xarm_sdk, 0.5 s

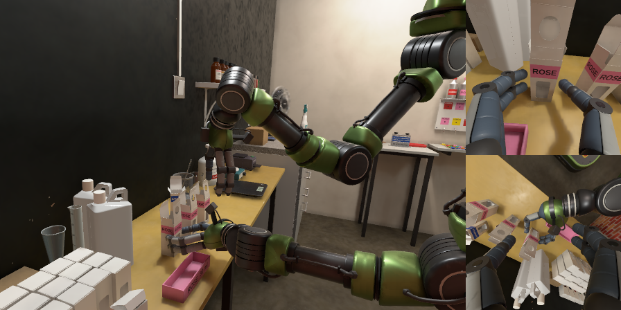R 582 67 210, 4 1 -100, -66 75 -2, 90, tips 0 -54 145, 12 53 147, -12 53 147. L 671 88 52, 97 0 -25, 0 -100 0, 49, tips 0 33 145, 12 -33 147, -12 -33 147. Base. Camera 347 675 422, 30 -93 -21, -95 -31 5
right.set_servo_cartesian([581.8, 67.3, 210.1, -178.7, 2.0, -138.6])
right.set_gripper_position(608)
right.move_thumb(0.0, -54.2, 145.5)
right.move_index(11.5, 53.1, 146.6)
right.move_middle(-11.5, 53.1, 146.6)
left.set_servo_cartesian([671.3, 88.4, 52.1, -179.2, -75.3, -0.9])
left.set_gripper_position(331)
left.move_thumb(0.0, 33.3, 145.2)
left.move_index(11.5, -33.0, 146.6)
left.move_middle(-11.5, -33.0, 146.6)
base.move(0.0, 0.0, 0.0)

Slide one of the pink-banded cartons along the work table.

right.set_servo_cartesian([569.2, 84.9, 204.4, -178.5, 2.6, -138.1])
right.set_gripper_position(607)
right.move_thumb(0.0, -54.4, 146.0)
right.move_index(11.5, 53.4, 147.0)
right.move_middle(-11.5, 53.4, 147.0)
left.set_servo_cartesian([681.4, 89.1, 49.3, -179.2, -75.2, -0.9])
left.set_gripper_position(252)
left.move_thumb(0.0, 26.7, 145.3)
left.move_index(11.5, -26.3, 146.6)
left.move_middle(-11.5, -26.3, 146.6)
